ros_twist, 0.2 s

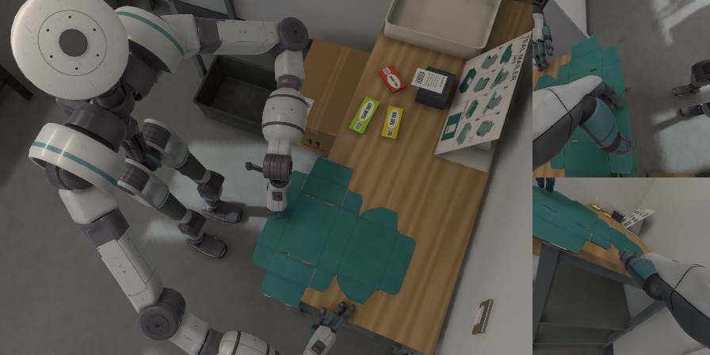R 747 -315 744, 8 25 -96, 30 92 26, 35, tips 72 128 92, 38 177 120, 6 190 126. L 423 65 829, -14 41 -90, -31 85 43, 76, tips 21 -10 153, 30 -106 155, 6 -107 154. Base. Camera 783 -402 2535, -23 28 -93, 91 39 -11

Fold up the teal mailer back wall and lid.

right_twist: {linear: {x: -0.016, y: 0.017, z: -0.010}, angular: {x: 0.00, y: 0.00, z: -0.04}}
right_gripper: {position: 0.035}
right_thumb: {thumb_x: 0.000, thumb_y: 0.000, thumb_z: 0.000}
right_index: {index_x: 0.000, index_y: 0.000, index_z: 0.000}
right_middle: {middle_x: 0.000, middle_y: 0.000, middle_z: 0.000}
left_twist: {linear: {x: -0.007, y: 0.005, z: -0.081}, angular: {x: 0.01, y: 0.01, z: -0.04}}
left_gripper: {position: 0.076}
left_thumb: {thumb_x: 0.000, thumb_y: 0.000, thumb_z: 0.000}
left_index: {index_x: 0.000, index_y: 0.000, index_z: 0.000}
left_middle: {middle_x: 0.000, middle_y: 0.000, middle_z: 0.000}
cmd_vel: {linear: {x: 0.000, y: 0.000}, angular: {z: 0.00}}
